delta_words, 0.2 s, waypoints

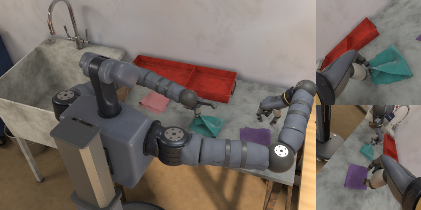R 386 989 933, 0 100 0, -88 0 47, 15, tips 15 26 124, 15 68 126, 7 44 75, -10 40 66, -22 39 60. L 119 1080 1070, 0 100 0, -33 0 -94, 0, tips 15 -41 123, 17 -54 125, 7 -45 63, -10 -43 56, -22 -42 51. Base. Camera 1141, -4 68 73, 100 6 0

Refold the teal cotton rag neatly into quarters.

R close 1t500500500i500500500m500500500r500501500l500500499 L up 9 near 1 cw 1t503484494i503517493m500500500r500500500l501501500 B500500500
